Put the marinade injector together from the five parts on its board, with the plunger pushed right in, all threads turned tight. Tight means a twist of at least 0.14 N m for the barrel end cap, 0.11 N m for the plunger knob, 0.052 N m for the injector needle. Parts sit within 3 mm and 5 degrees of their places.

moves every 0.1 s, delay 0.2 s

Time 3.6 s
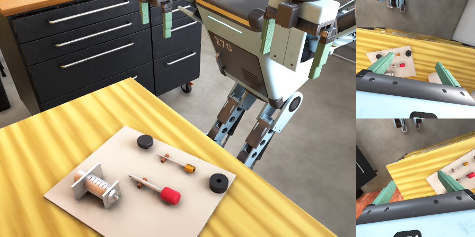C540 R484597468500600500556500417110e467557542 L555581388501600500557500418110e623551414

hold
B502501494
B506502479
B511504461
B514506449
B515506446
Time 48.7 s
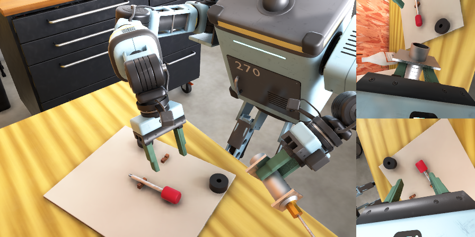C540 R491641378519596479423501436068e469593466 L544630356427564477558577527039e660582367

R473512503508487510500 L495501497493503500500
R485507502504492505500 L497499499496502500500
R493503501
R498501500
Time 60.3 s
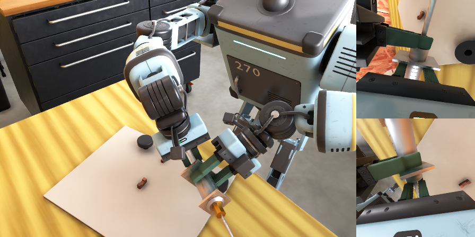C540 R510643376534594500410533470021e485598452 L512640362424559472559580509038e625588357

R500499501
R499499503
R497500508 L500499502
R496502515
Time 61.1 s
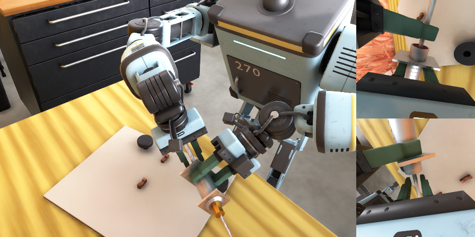C540 R509643381535594500411533469025e477598457 L511641362424559472559580509038e625589357

R492503526
R492503526
R492503524
R493503521
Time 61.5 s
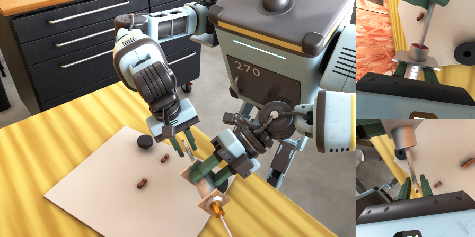C540 R505645393535594499411533469025e467599467 L511641362424559472559580509038e625589357

R495502517
R497501511
R499500506
hold
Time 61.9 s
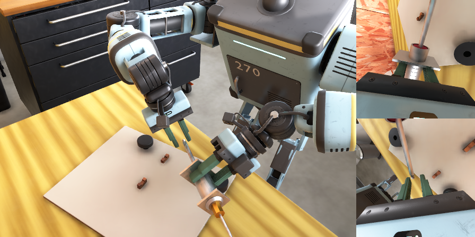C540 R502646402535594499411533469025e460600476 L511641362424559472559580509038e625589357

hold
hold
R500500500500500500476
hold
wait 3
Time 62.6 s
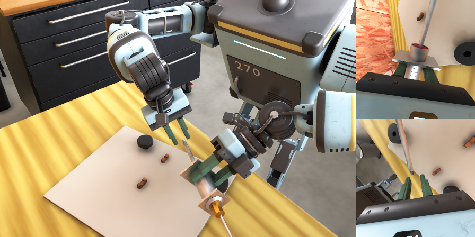C540 R502646404535594500411533469025e459600477 L511641362424559472559580509038e624589357

hold
hold
hold
hold
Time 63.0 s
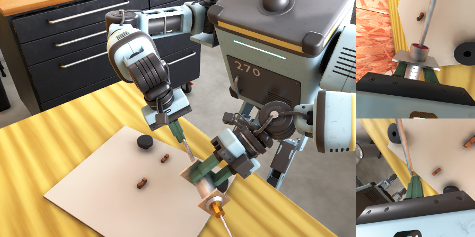C540 R502646404535594500411533469000e459600477 L511641362424559472559580509038e624589357

hold
R502499499
R503499497
R504499494
R504499492
R505499489
R505498486
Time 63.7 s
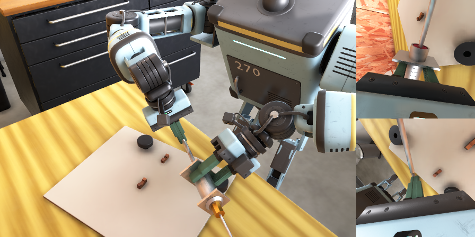C540 R503646402535594500411533469000e460600475 L511641362424559472559580509038e624589357

R506497483
R508497480
R509496478
R510495475
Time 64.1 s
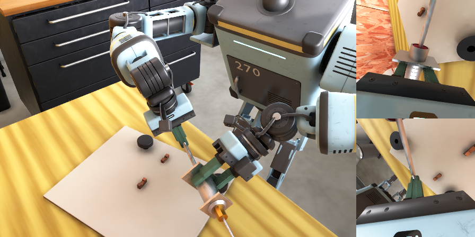C540 R504646399534594502411533470000e463599471 L512640359425559470559580509038e626588357

R511494475
R511494475 L495501518
R510494475
R510495475
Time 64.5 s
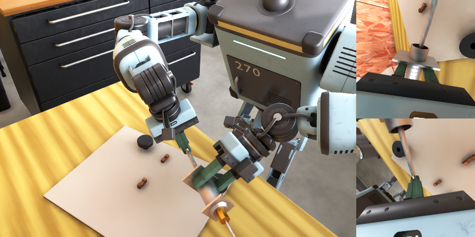C540 R506646393534594503411533470000e468599465 L513640358426559468559580509038e626588357

R510495476
R510495477
R509496479
R509496480
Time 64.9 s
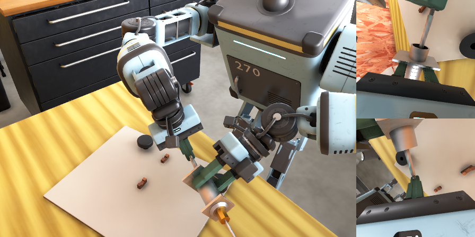C540 R507645386534594503411533470000e474599460 L513640358426559468559580509038e626588357

R509496481
R508496482
R507496484
R507496485
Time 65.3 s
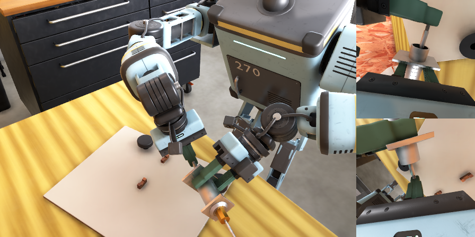C540 R509644381534594503411533470000e479599455 L513640358426559468559580509038e626588357

hold
R508496488
hold
hold
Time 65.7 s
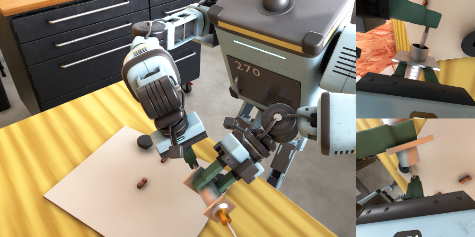C540 R509644379533594504411533470000e482599454 L513640356426559467559580510038e626588357

R507496490
R507496492
R505496496
R504497499
R502498503
